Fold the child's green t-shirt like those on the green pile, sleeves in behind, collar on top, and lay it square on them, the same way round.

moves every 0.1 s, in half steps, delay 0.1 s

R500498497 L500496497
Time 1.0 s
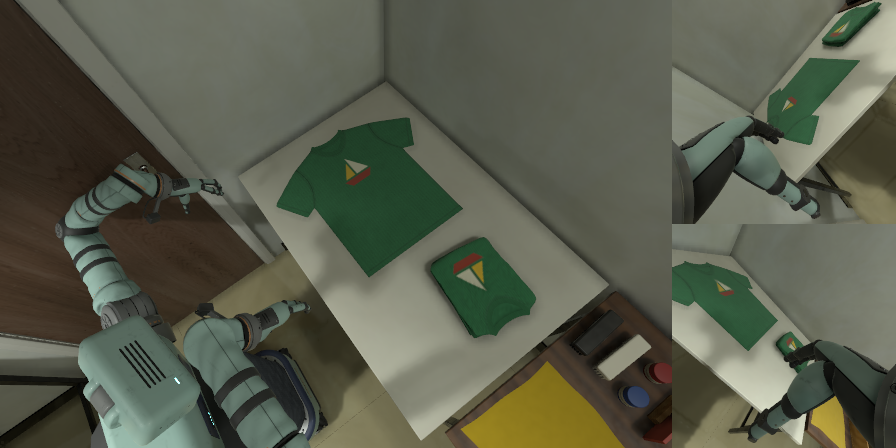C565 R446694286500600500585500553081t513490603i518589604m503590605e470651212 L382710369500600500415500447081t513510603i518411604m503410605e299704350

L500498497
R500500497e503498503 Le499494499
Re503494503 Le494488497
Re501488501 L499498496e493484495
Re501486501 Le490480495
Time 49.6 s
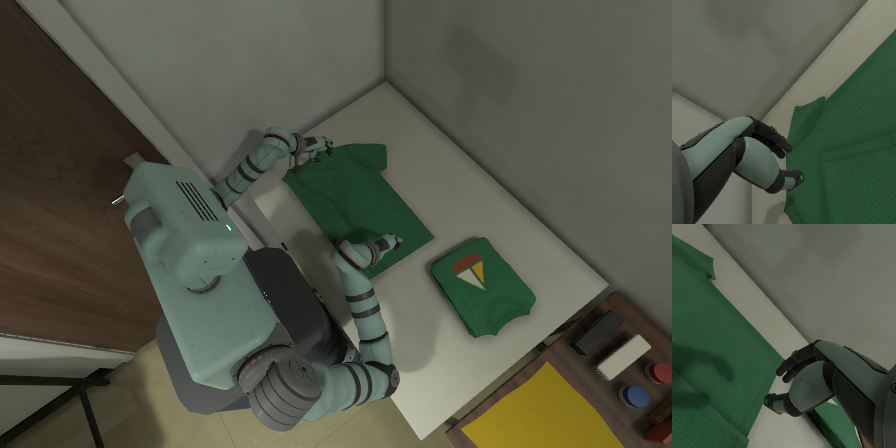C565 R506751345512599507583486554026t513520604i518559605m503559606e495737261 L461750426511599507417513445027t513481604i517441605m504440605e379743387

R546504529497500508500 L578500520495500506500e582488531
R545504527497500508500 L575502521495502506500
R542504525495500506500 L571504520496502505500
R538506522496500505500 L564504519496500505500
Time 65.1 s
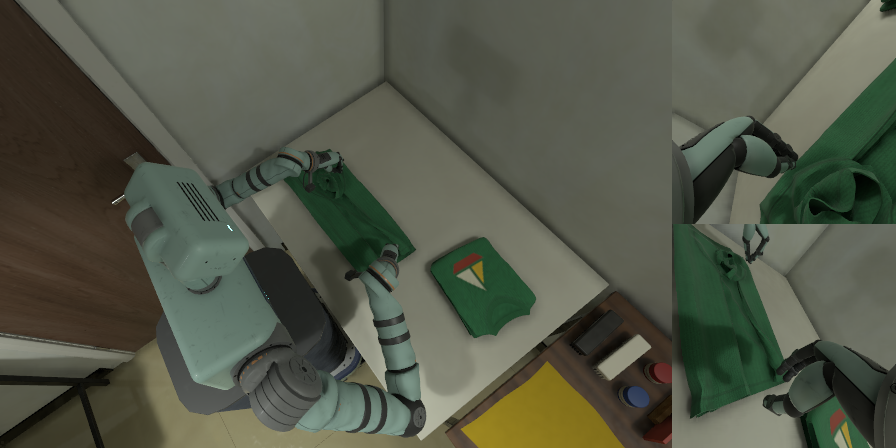C565 R502750333502600502532498595030t513518605i518561605m504561605e506727240 L469755414519597512417522449000t511463604i519457605m503458605e372742386

R492498491498472503500 L500522497502500497500m500501500
R491498493499472502500 L497524498i500503499
R489500494499472502500 L497524498502500497500
R488500496500472500500 L495516496
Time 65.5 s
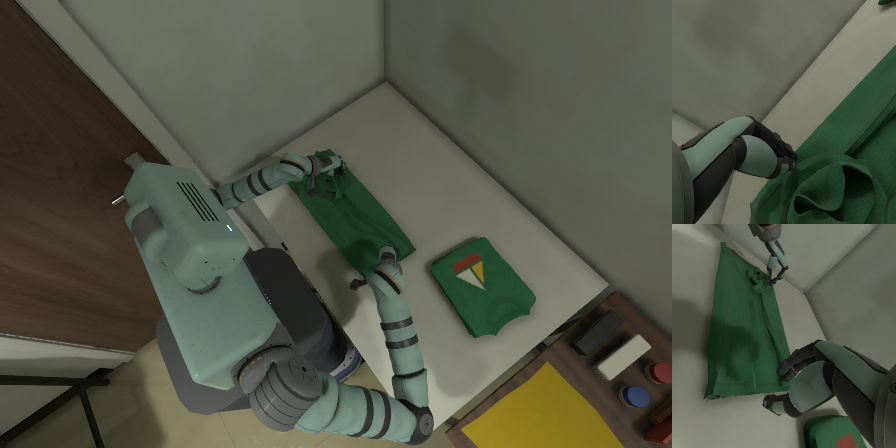C565 R500750332500600501513499599030t513518605i518561605m504561605e508724238 L469760414520597513417524449000t511463604i519457605m503458605e370743384

R488502496500472500500 L492508497500500497500
R488504496500472500500 L491504495
R488504496500472500500 L491500493501500498500
R488504496500474500500 L487498490t502487495i498510496m501504498
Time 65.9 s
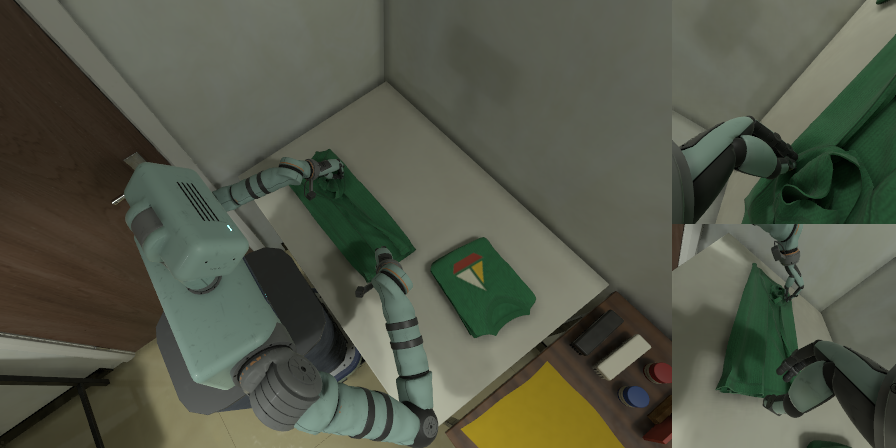C565 R498752331500600501488500599030t513518605i518561605m504561605e511721237 L467763413522597514418526449000t511463604i519457605m503458605e367743381

R488504496500474500500 L483496489t505468480i496523487m501511493
R487504497500474500500 L481496488t510456461i494533475m502517488
R487504500500476500500 L479498488t511457459i494533474m501518487
R487504500500478500500e500504510 L477498487t511458461
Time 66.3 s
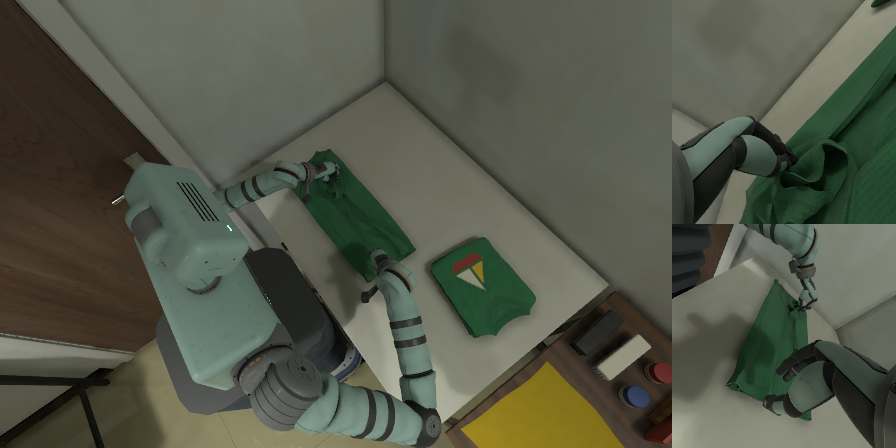C565 R496753331500600501471500596030t513518605i518561605m504561605e512720237 L464763410522596514418526449000t511457602i518464603m504459604e365743380

R487506500500478500500 L477498484t510462464i496528477
R487506500500480500500 L477496484t510466467i496527478m502515490
R489504501500480500500 L475498486
R489504501500482500500 L477498484i496528477
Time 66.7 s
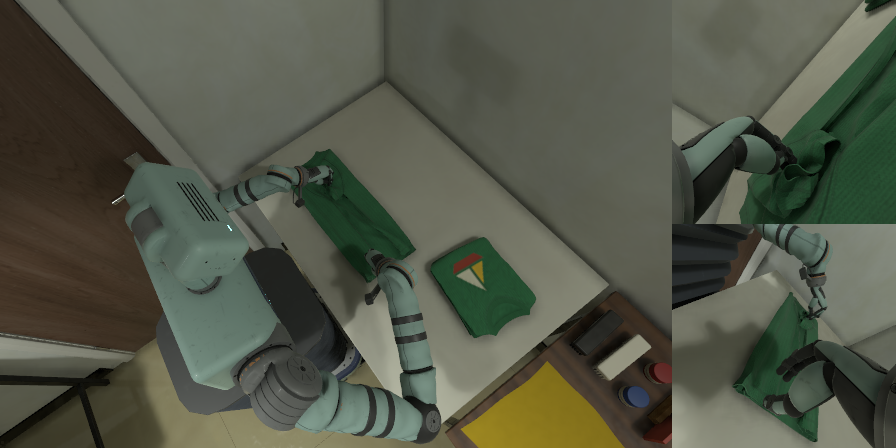C565 R493755331500600501454500589030t513518605i518561605m504561605e512720240 L458763407522596514418526449000t511448597i517466602m504464601e358742376

R489504501500484500500 L477498484t510470470m501511492
R490502500500484500500 L480496487t510474474i496526478m501507495
R492502501500486500500 L483498489
L489498491
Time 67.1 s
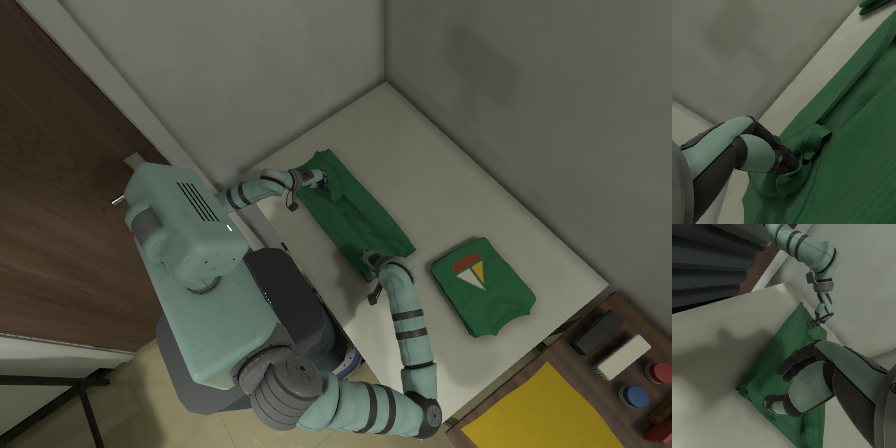C565 R491756332500600501444500583030t513518605i518561605m504561605e513720242 L454763404522596514418526449000t511445595i517468601m504467599e354741373

hold
hold
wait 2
L492498497
L487500495
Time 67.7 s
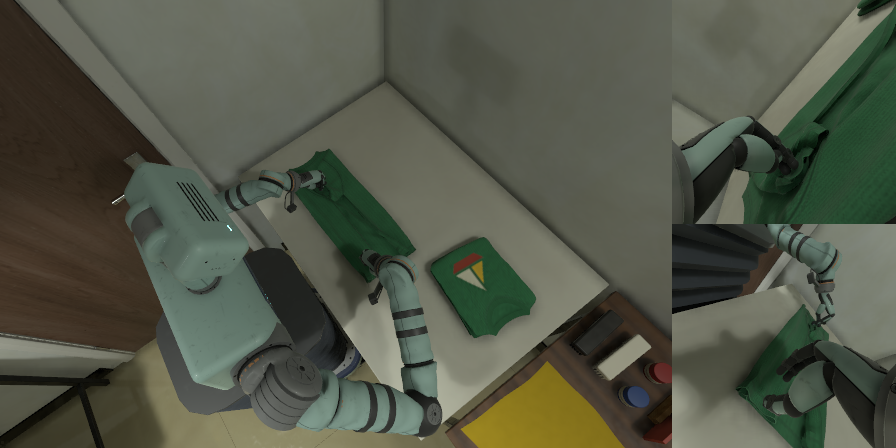C565 R491757332500600501443500582030t513518605i518561605m504561605e513720242 L454763404522597514418526449000t511445595i517469601m504467599e353740373

L482500494i497524480
L481498492
R498498499 L482498491500498500500
L480498490i496525479
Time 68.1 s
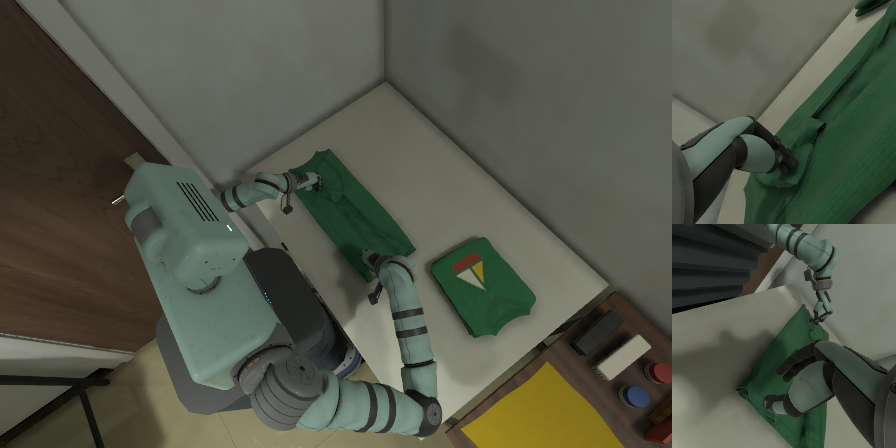C565 R491757332500600501443500582030t513518605i518561605m504561605e513720242 L450763403522596514418526449000t511445595i517468601m504468599e349739370

L479498488
L479498488
L478496486
L478492486
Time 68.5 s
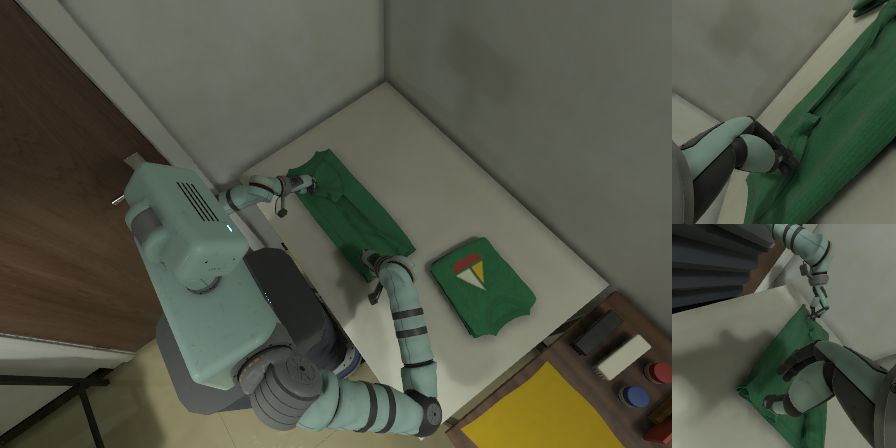C565 R491757332500600501443500582030t513518605i518561605m504561605e513720242 L445763400522596514418526448000t511445595i517468601m504468599e344737367

L484488488499500502500
L495482491
L510474487499500502500i497523480m500507495
L521468486t509477477i498520483m500505496e531516512
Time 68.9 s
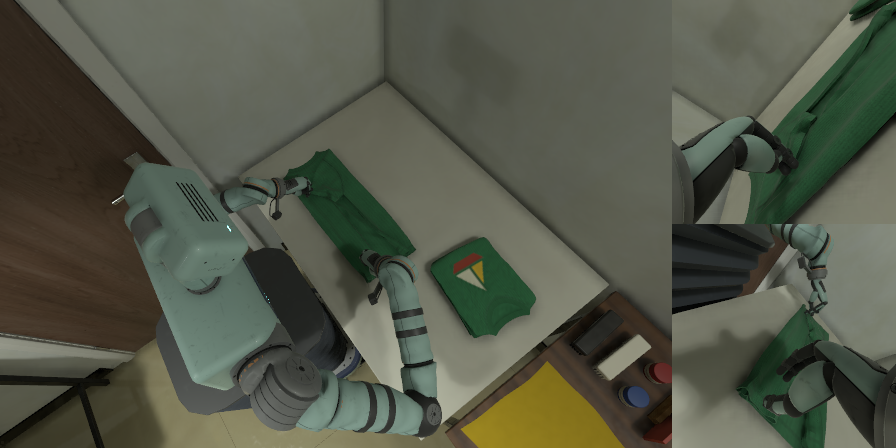C565 R491757332500600501443500582030t513518605i518561605m504561605e513720242 L443761398521597513418525448000t511445595i517468601m504468599e343736366

L528470484499502504500t506489489i499510492m499498500
L529478482498504506500t502516504i502489504m498483505
L532482485498504503500t500538508i502471507m497474506
L538484487498504503500t499540510i503472506
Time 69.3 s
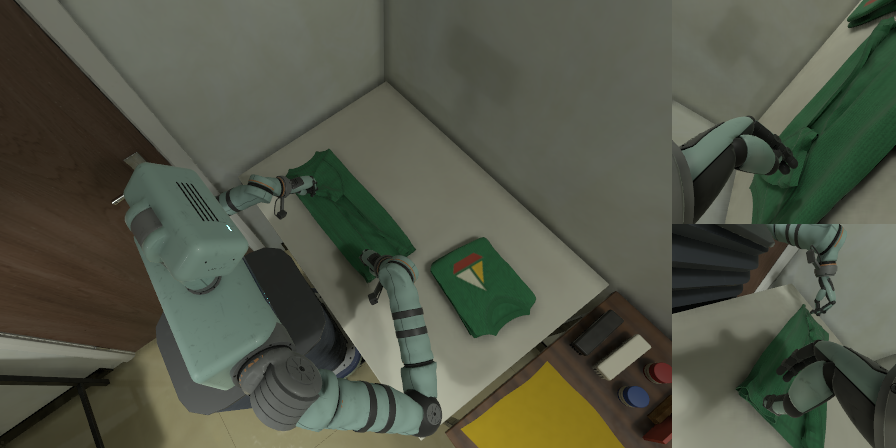C565 R491757332500600501443500582030t513518605i518561605m504561605e513720242 L450755394519598512417522449000t511447593i517465601m503463599e354742369

L541486486496504505500i503474505m498482503
L541490486t500516503i501489500m501492501
L537494488498502503500t501505501i499497499
L530494491498504503500
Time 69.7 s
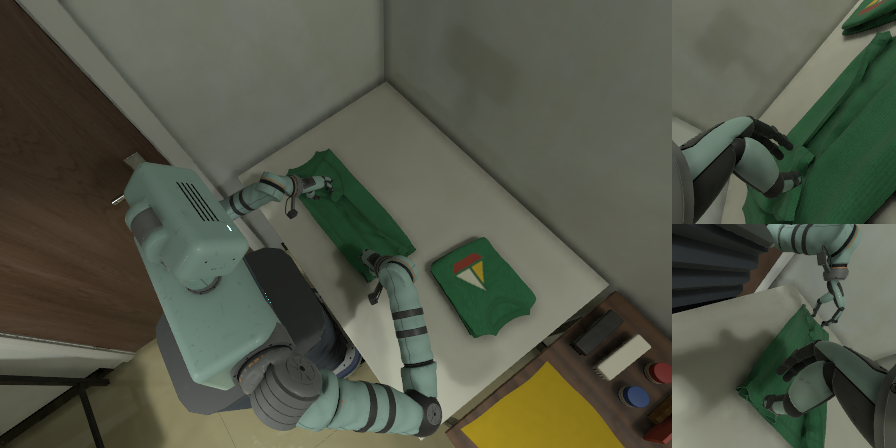C565 R491757332500600501443500582030t513518605i518561605m504561605e512720242 L459753392516598509415519451032t510483603i520438606m501439605e367746371

L518494494t501500501
Lt501499501m501500500
Li500501500
hold
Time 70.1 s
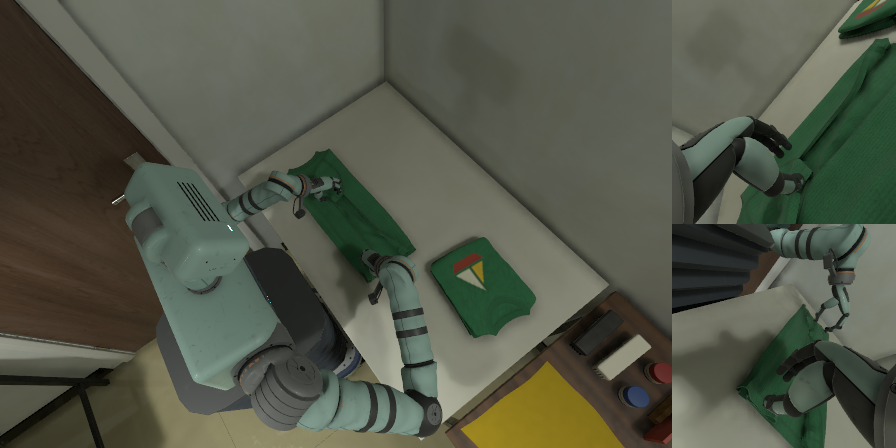C565 R491757332500600501443500582030t513518605i518561605m504561605e512720242 L462753391515599508414517452032t512483604i519438606m503439605e370747371

Lt501499501i499501500
Lt501499500
Lm500501501
L497500500
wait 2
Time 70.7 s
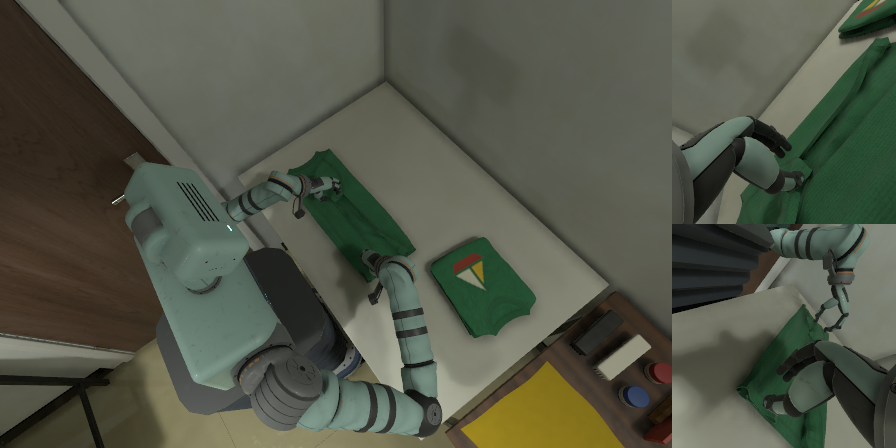C565 R491757332500600501443500582030t513518605i518561605m504561605e512720242 L462753391515599508414517452030t513482604i518439606m503439606e369747371

hold
L515494494502504501500
L530490488500510503500
L537490486498514503500
L541490484499518502500
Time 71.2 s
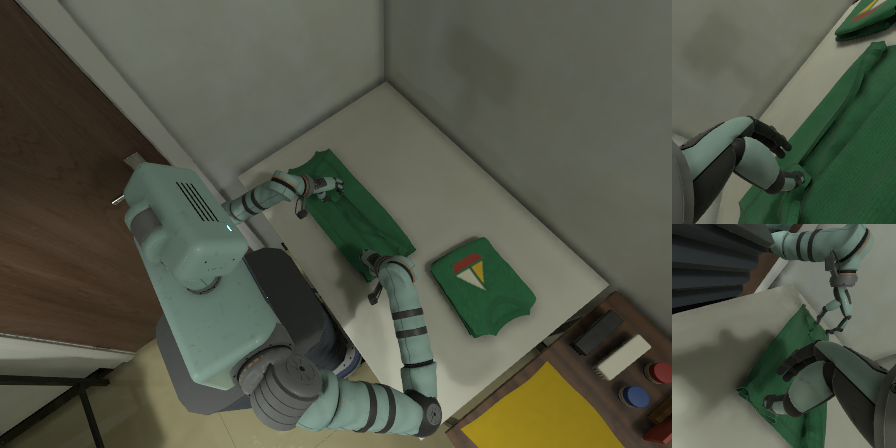C565 R491757332500600501443500582030t513518605i518561605m504561605e512720242 L466752389514599507411516456030t513482604i518439606m503440606e376748373

L542490482500518503500
L546488480499520504500
L549490480499522504500
L548490477498522503500
